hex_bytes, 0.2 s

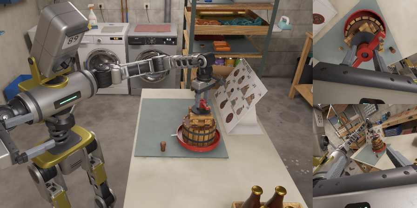R -321 423 546, 69 7 72, 68 25 -69, 110. L 206 608 989, 0 100 0, -76 0 -65, 45. Base. Camera 836, 0 53 85, 100 0 0

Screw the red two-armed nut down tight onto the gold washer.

8008008008008008000008007FF7F58008008008C1800800800
